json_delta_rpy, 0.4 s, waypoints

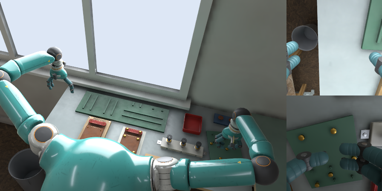R 410 -502 104, -1 0 -100, 0 100 0, 14, tips 0 -16 129, 12 15 130, -12 15 130. L 527 405 130, 0 1 -100, -1 -100 -1, 106, tips 0 62 145, 12 -61 147, -12 -61 147. Base. Camera -392 -210 1158, 69 12 -71, 23 -97 7

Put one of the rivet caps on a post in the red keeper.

{"right": {"position": {"x": -4.5, "y": -1.1, "z": -88.4}, "thumb": {"thumb_x": 0.0, "thumb_y": 0.1, "thumb_z": 0.1}, "index": {"index_x": 0.0, "index_y": 0.3, "index_z": 0.1}, "middle": {"middle_x": 0.0, "middle_y": 0.3, "middle_z": 0.2}}, "left": {"position": {"x": 0.0, "y": -0.1, "z": 0.1}, "thumb": {"thumb_x": 0.0, "thumb_y": -0.1, "thumb_z": 0.0}, "index": {"index_x": 0.0, "index_y": -0.4, "index_z": -0.1}, "middle": {"middle_x": 0.0, "middle_y": -0.4, "middle_z": -0.1}}, "base": {"forward": 0.1, "left": 0.1, "turn_left": 0.0}}
